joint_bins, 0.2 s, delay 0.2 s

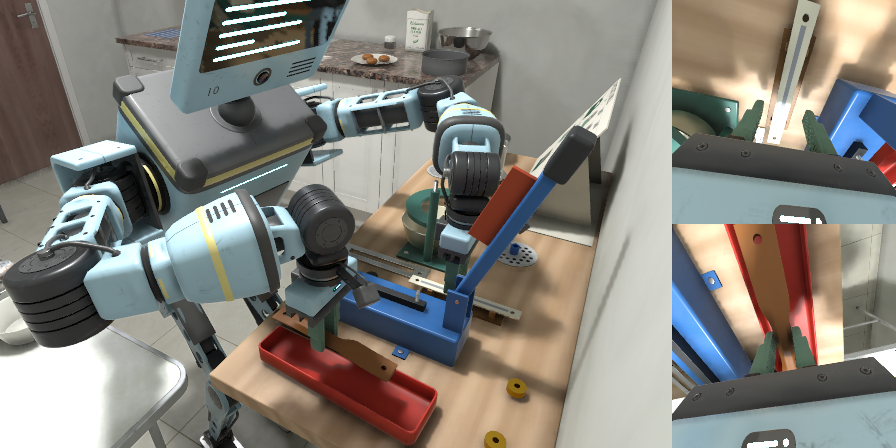R joints 134 35 -88 100 -80 97 -123, 517 -152 921, 0 0 -100, 15 -99 0, 23. L joints 142 23 -105 81 -72 86 -113, 585 121 906, 0 0 -100, 20 -98 0, 55. Torso joints 303. Base. Camera 874 -506 1434, -58 62 -53, 74 68 -1

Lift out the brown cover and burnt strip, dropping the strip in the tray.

128 128 128 128 128 128 128 47 128 128 128 127 128 128 127 127 128 128 128 128
